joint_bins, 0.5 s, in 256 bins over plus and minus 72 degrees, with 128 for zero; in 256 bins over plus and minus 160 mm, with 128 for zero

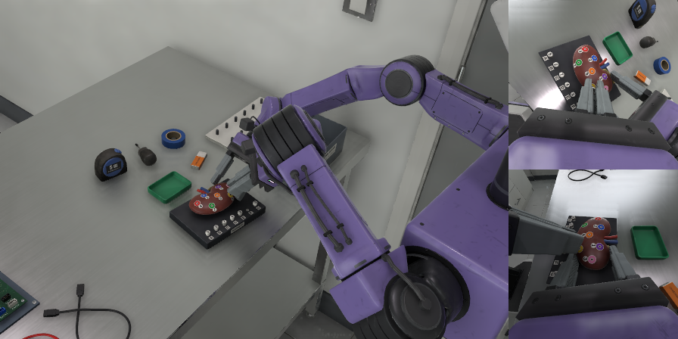R joints 103 -1 14 54 -151 72 -149, 611 1 50, -7 82 -57, 98 16 12, 59. L joints 117 -9 45 83 66 79 118, 576 15 82, 53 36 -77, 73 -66 20, 9. Torso joints 710. Camera -84 771 981, 48 -60 -64, -73 -67 8

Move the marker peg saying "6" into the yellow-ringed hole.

128 128 128 128 128 128 128 133 125 127 127 126 127 127 128 0 128
